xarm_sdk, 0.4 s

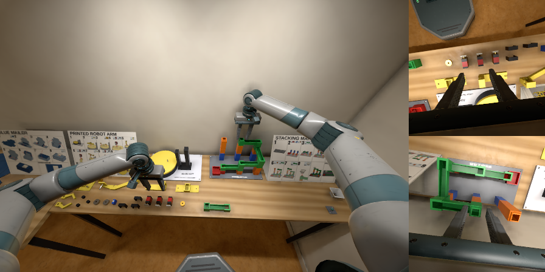R 717 -272 238, 0 0 -100, 10 100 0, 45. L 463 212 168, 0 0 -100, 9 100 0, 60. Base. Camera 140 -5 813, 72 -5 -69, -6 -100 0
right.set_servo_cartesian([717.0, -272.1, 238.2, -179.9, 0.2, 174.3])
right.set_gripper_position(299)
left.set_servo_cartesian([463.2, 212.1, 167.8, -179.9, 0.0, 174.9])
left.set_gripper_position(399)
base.move(0.0, 0.0, 0.0)

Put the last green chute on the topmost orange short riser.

right.set_servo_cartesian([611.0, -228.5, 262.9, -179.9, 0.1, 174.4])
left.set_servo_cartesian([462.7, 212.0, 167.9, -179.9, 0.1, 174.9])
base.move(0.0, -0.1, 0.0)
